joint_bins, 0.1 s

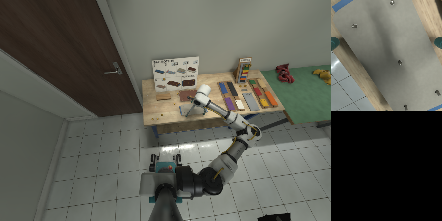R joints 83 55 -74 114 85 -98 110, 566 -258 872, 0 0 -100, 61 -79 0, 168, tips 0 -90 200, 79 46 200, -78 45 200. Torso joints 276. Base. Camera 127 -8 1780, 44 1 -90, 1 -100 0

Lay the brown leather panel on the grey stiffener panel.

129 129 130 131 123 130 130 246 128 128 128 128 128 128 128 128 128 128 128 128 128
